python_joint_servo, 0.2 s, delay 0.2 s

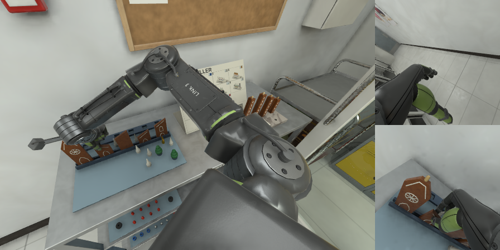R joints 101 21 -118 93 61 -73 107, 565 -111 93, 0 0 -100, 90 -44 0, 0, tips 15 38 124, 16 56 125, 6 44 66, -10 40 58, -21 40 53. L joints -23 62 70 134 67 -113 38, 270 483 255, 0 0 -100, -85 -53 -1, 96, tips 15 12 123, 21 -106 124, 4 -106 125, -13 -107 122, -28 -104 102. Torso joints 443. Base. Head -52 46. Camera 71 -63 565, 43 -55 -72, -79 -61 0
right.servo_j([1.771, 0.372, -2.061, 1.619, 1.068, -1.266, 1.866])
right.gripper.move(0.000)
right.move_thumb(0.015, 0.038, 0.124)
right.move_index(0.016, 0.056, 0.125)
right.move_middle(0.006, 0.044, 0.066)
right.move_ring(-0.010, 0.040, 0.058)
right.move_little(-0.021, 0.040, 0.053)
left.servo_j([-0.407, 1.075, 1.227, 2.347, 1.167, -1.973, 0.655])
left.gripper.move(0.096)
left.move_thumb(0.015, 0.012, 0.123)
left.move_index(0.021, -0.106, 0.124)
left.move_middle(0.004, -0.106, 0.125)
left.move_ring(-0.013, -0.107, 0.122)
left.move_little(-0.028, -0.104, 0.102)
torso.move(0.443)
base.move(0.000, 0.000, 0.000)
head.move(-0.913, 0.798)

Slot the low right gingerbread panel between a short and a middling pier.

right.servo_j([1.878, 0.414, -1.993, 1.654, 1.171, -1.339, 1.776])
right.move_thumb(0.016, 0.046, 0.121)
right.move_index(0.017, 0.049, 0.123)
right.move_middle(0.006, 0.044, 0.064)
right.move_ring(-0.010, 0.042, 0.057)
right.move_little(-0.021, 0.041, 0.052)
left.servo_j([-0.407, 1.073, 1.226, 2.348, 1.165, -1.972, 0.654])
